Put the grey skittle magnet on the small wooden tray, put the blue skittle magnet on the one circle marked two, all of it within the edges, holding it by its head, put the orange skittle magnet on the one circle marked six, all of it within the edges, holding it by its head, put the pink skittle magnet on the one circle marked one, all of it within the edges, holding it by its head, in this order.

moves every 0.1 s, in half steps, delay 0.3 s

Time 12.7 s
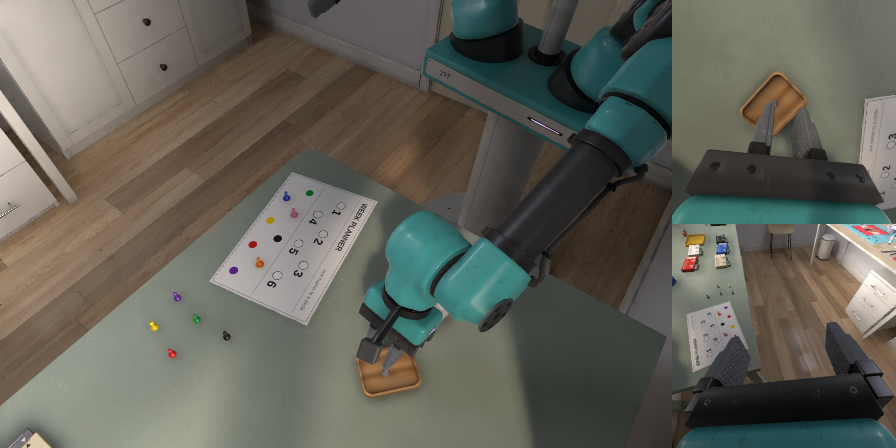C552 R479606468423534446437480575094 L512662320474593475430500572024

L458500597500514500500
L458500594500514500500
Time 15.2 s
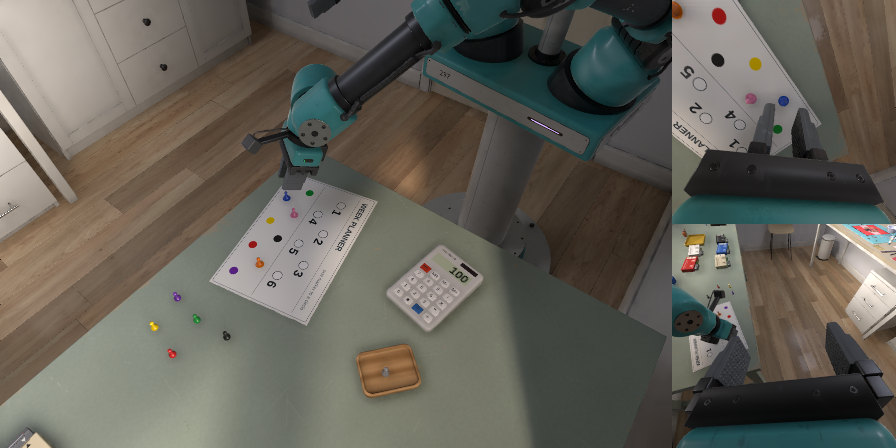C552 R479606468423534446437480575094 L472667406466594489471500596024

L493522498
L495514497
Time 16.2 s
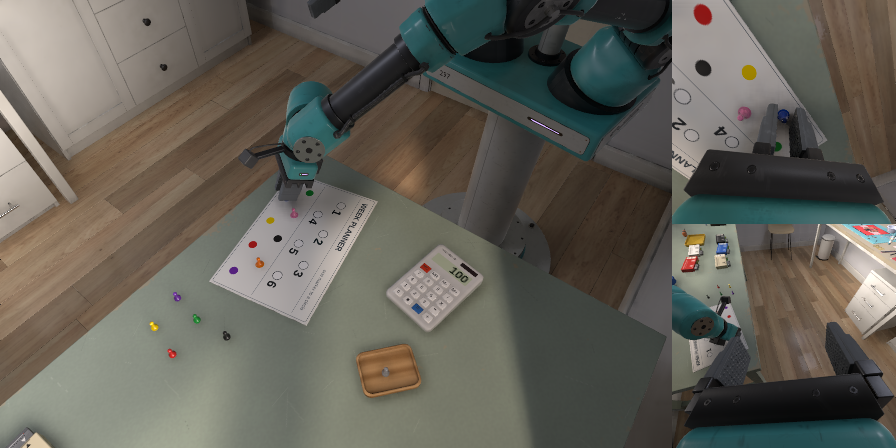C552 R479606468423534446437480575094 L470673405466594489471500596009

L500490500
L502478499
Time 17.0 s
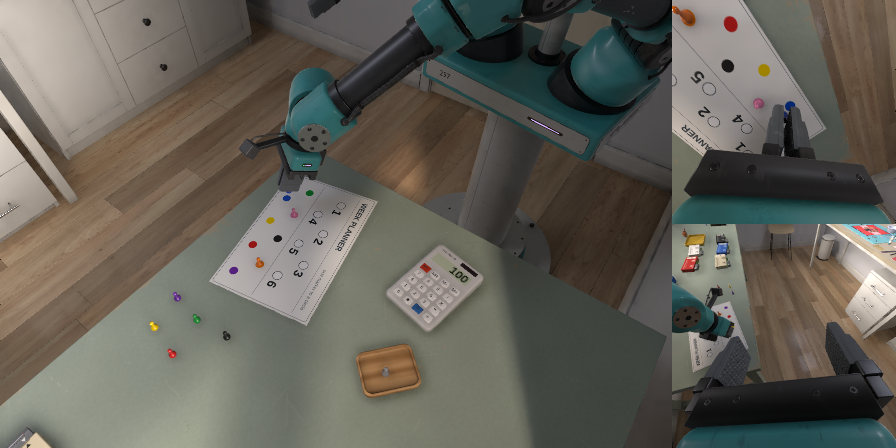C552 R479606469423534446437480575094 L475664399467594488468500595006

L547508443502490499500
L535512458500490500500
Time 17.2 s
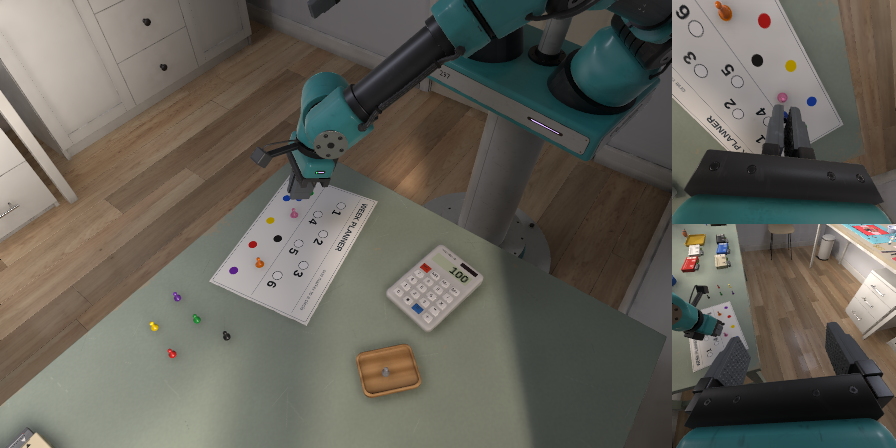C552 R479606469423534446437480575094 L481663392467593487464500593006

L521516475500492500500
L508514488500494500500
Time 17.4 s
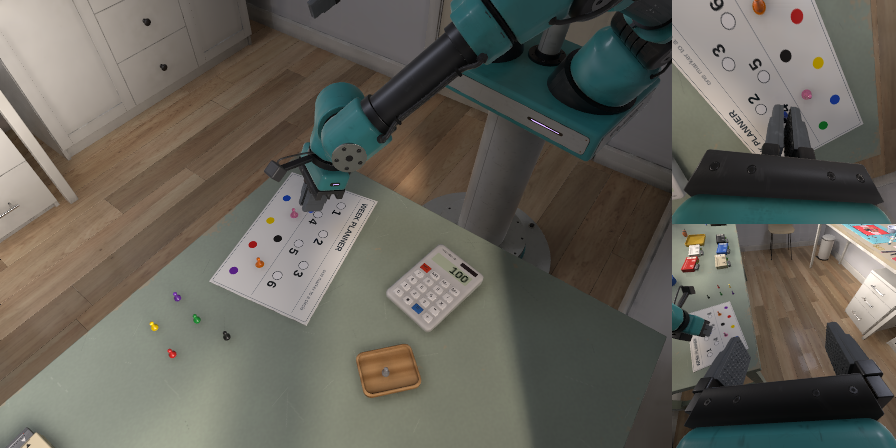C552 R479606469423534446437480575094 L486664385468594486461500592006

hold
L502502499
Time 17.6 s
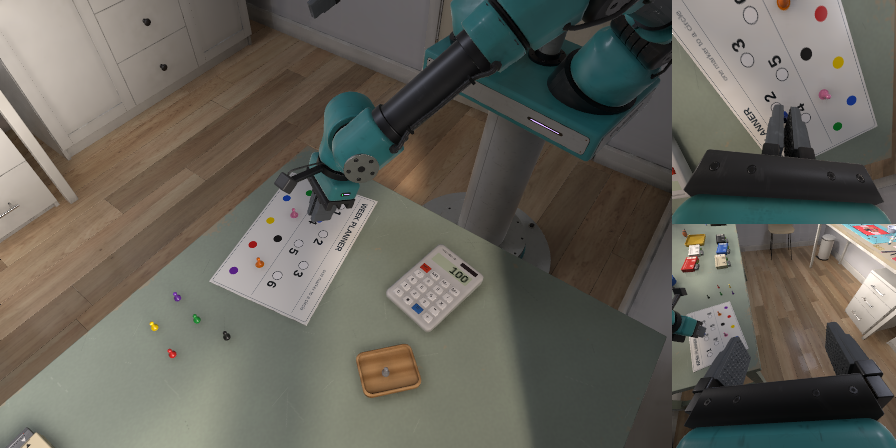C552 R479606468423534446437480575094 L489666382468593485458500591006

hold
hold
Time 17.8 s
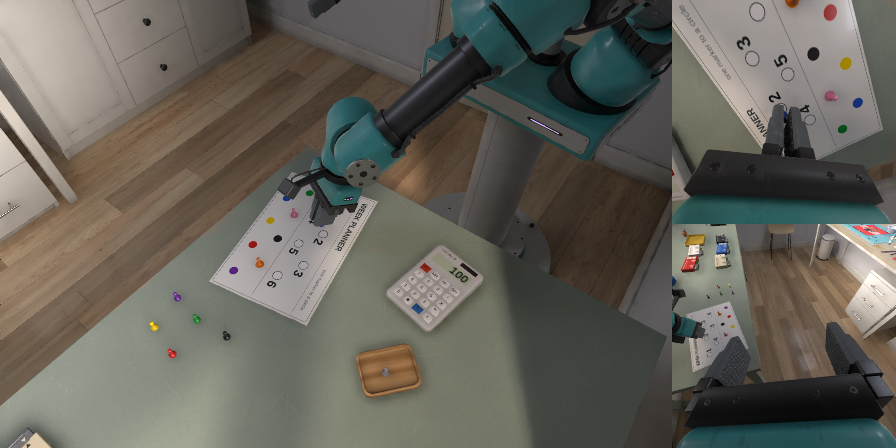C552 R479606468423534446437480575094 L489667381468594485456500590006

L500510500
L500520500
L502524499
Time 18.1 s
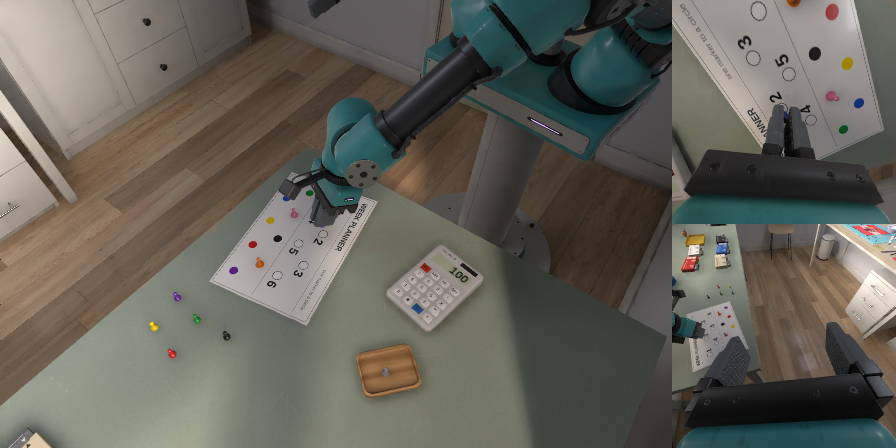C552 R479606468423534446437480575094 L489667381468594485456500590006

L500520500
L500516500
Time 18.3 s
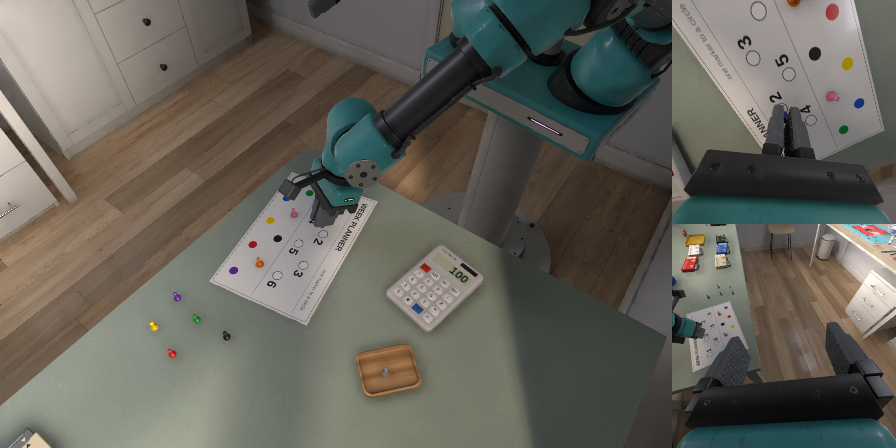C552 R479606468423534446437480575094 L489668381468594485456500590006

L500512500500500500518
hold
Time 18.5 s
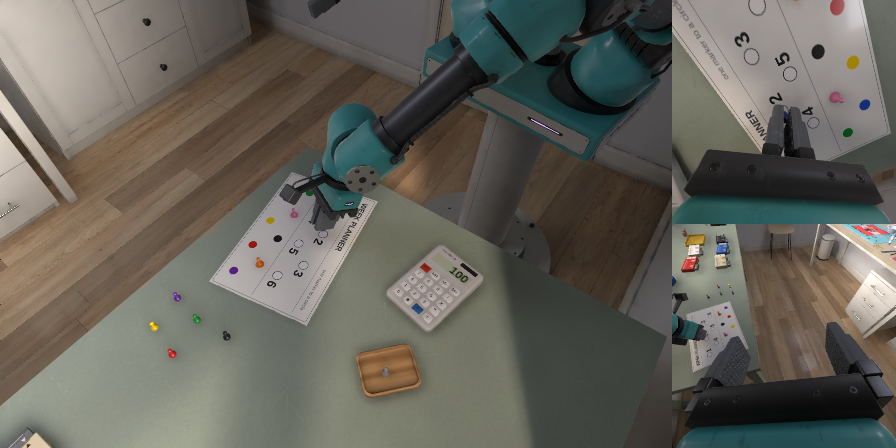C552 R479606468423534446437480575094 L489671381468594485456500590006

hold
hold
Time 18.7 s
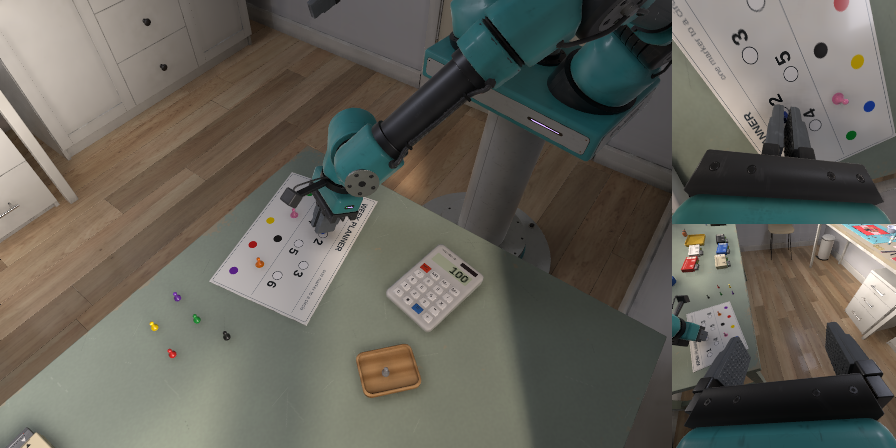C552 R479606468423534446437480575094 L489672381468594485456500590006

L500498500
L500486500
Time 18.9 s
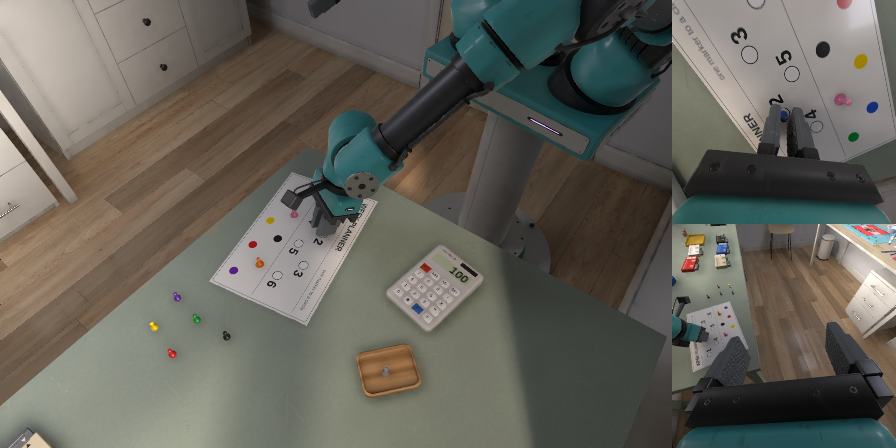C552 R479606468423534446437480575094 L489673381468594485456500590021

L495470497
L474456485
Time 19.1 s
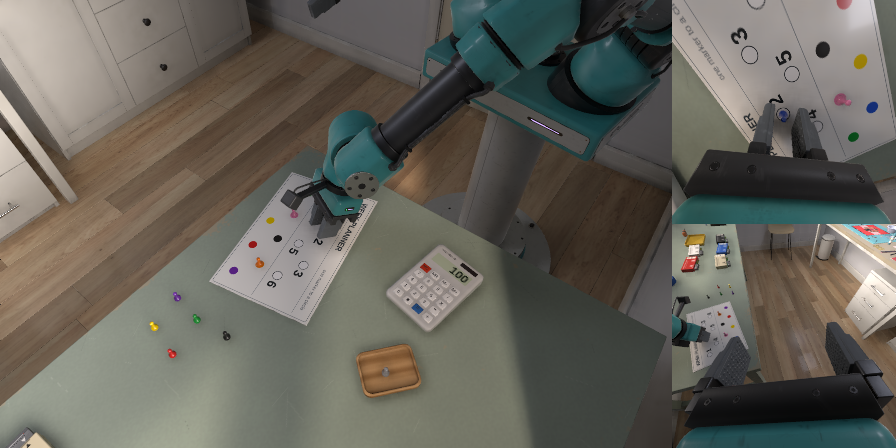C552 R479606468423534446437480575094 L489673381468594485456500590024

L450450471
L425468456498500501500
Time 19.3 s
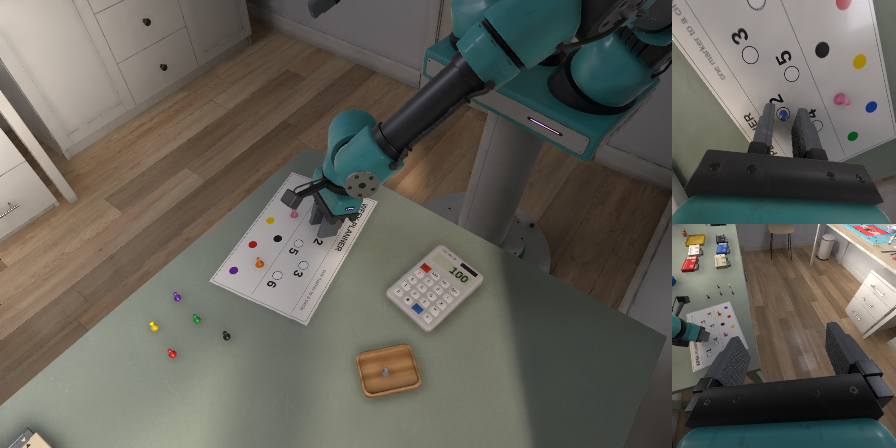C552 R479606468423534446437480575094 L489671381468594485456500590024

L410492447500498503500
L418506451500498503500
